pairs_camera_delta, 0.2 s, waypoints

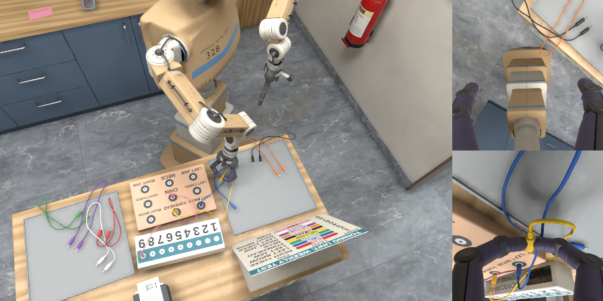R -22 121 1370, -24 75 61, 87 44 -20, 6, tips 0 -8 129, 0 14 130. L 178 -252 1334, -4 48 88, -52 74 -42, 126, tips 0 75 146, 0 -74 147. Base. Camera 1310, 3 -48 -88

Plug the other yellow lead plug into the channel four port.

R: position x=+0 y=-3 z=-6 rotation rx=+0.3 ry=-0.6 rz=-0.2 grip=-6 thumb thumb_x=+0 thumb_y=+13 thumb_z=-9 index index_x=+0 index_y=-21 index_z=-13 | L: position x=+0 y=+0 z=+0 rotation rx=+0.0 ry=+0.1 rz=+0.0 | base forward=+0 left=+0 turn_left=+0.0
